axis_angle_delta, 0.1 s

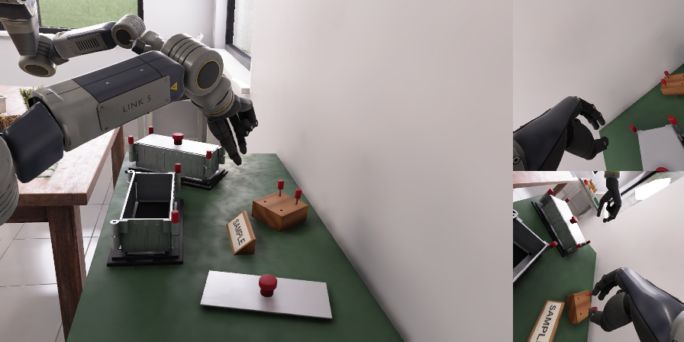R 548 -81 174, 41 6 -91, 22 96 16, 22, tips 14 28 124, 24 66 125, 6 65 126, -10 41 66, -22 39 59. L 508 270 204, 39 -5 -92, -92 11 -39, 20, tips 15 -29 125, 24 -64 126, 7 -64 126, -10 -40 66, -21 -39 60. Base. Camera 421 -765 426, 22 90 -38, 98 -20 8

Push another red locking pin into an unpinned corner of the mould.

right position: 4.3 2.9 -0.8; rotation: 0.42 -0.91 0.00 1.5; gripper: 2.2; thumb: 0.0 0.0 0.0; index: 0.0 0.0 0.0; middle: 0.0 0.0 0.0; ring: 0.0 0.0 0.0; little: 0.1 0.0 0.0
left position: 0.0 0.0 0.0; rotation: -0.97 0.10 -0.23 0.1; gripper: 2.0; thumb: 0.0 0.0 0.0; index: 0.0 0.0 0.0; middle: 0.0 0.0 0.0; ring: 0.0 0.0 0.0; little: 0.0 0.0 0.0
base: 0.0 0.0 0.0
